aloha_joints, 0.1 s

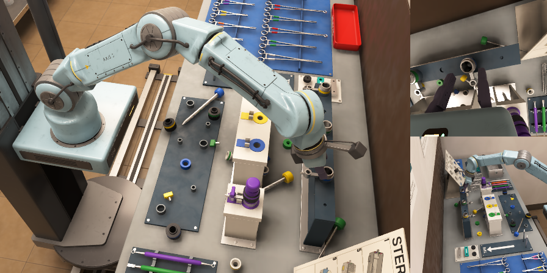R joints 3 48 -28 60 19 62 129, 762 -175 185, 45 -1 -90, 0 -100 1, 44. Torso joints 530. Base. Camera 605 -710 917, -12 62 -77, 98 20 0
[0.050, 0.842, -0.493, 1.050, 0.336, 1.086, 2.246, 0.61, 0.530, 0.000, 0.000, 0.000]

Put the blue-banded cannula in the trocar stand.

[0.057, 0.865, -0.483, 1.040, 0.347, 1.072, 2.239, 0.61, 0.530, 0.000, 0.000, 0.000]
